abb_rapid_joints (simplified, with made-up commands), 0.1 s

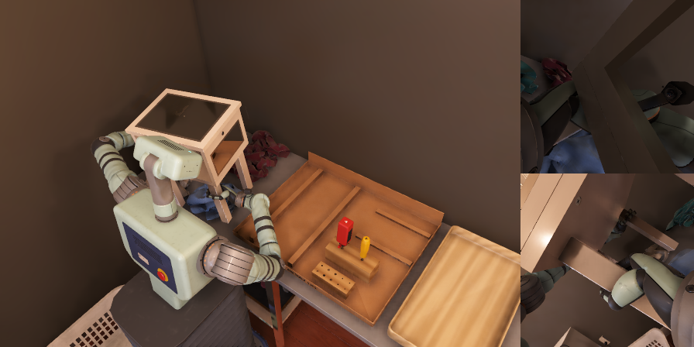R joints 40 4 -40 81 142 -76 37, 313 163 227, -88 40 24, 42 91 0, 0, tips 10 31 98, 16 44 99, 4 38 100. L joints 40 92 -57 77 -13 82 141, 466 400 274, -21 -98 -4, -96 19 20, 0, tips 5 -35 98, 17 -41 99, 4 -43 102. Torso joints 239. Base. Camera -327 -787 1373, 51 51 -69, 64 -76 -9
T_ROB_R: MoveAbsJ [39.9,3.9,-40.4,81.5,142.5,-76.0,36.5], v10, fine, tool0;
T_ROB_R: g_MoveTo 0.0;
T_ROB_R: Set_thumb [10.0,31.3,98.1];
T_ROB_R: Set_index [16.5,43.9,98.9];
T_ROB_R: Set_middle [3.9,37.7,100.0];
T_ROB_L: MoveAbsJ [40.0,92.2,-56.8,76.9,-13.5,82.2,141.5], v10, fine, tool0;
T_ROB_L: g_MoveTo 0.0;
T_ROB_L: Set_thumb [4.9,-35.3,97.6];
T_ROB_L: Set_index [17.1,-41.2,99.2];
T_ROB_L: Set_middle [3.8,-42.7,102.4];
Set_torso [239.5];
Set_base [0.0,0.0,0.0];

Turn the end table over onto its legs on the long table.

T_ROB_R: MoveAbsJ [40.8,3.7,-40.7,80.5,142.8,-77.3,35.9], v40, fine, tool0;
T_ROB_R: Set_thumb [18.8,66.9,76.5];
T_ROB_R: Set_index [16.9,28.2,91.6];
T_ROB_R: Set_middle [4.4,30.2,95.6];
T_ROB_L: MoveAbsJ [40.5,92.4,-56.9,77.1,-14.6,81.8,142.1], v40, fine, tool0;
T_ROB_L: Set_thumb [18.6,-68.4,75.7];
T_ROB_L: Set_index [16.6,-24.6,90.6];
T_ROB_L: Set_middle [4.5,-29.0,95.0];
Set_torso [240.4];
Set_base [0.1,0.2,0.0];
